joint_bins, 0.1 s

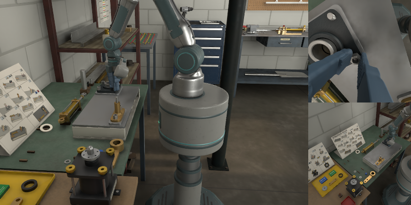R joints 15 23 129 0 28 -62, 421 -102 929, -1 0 -100, -73 68 1, 18. Torso joints 207. Base. Camera 69 1198 1441, 10 -91 -41, -99 -11 0

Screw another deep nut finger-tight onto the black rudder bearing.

128 128 128 128 128 171 0 128 128 128 128
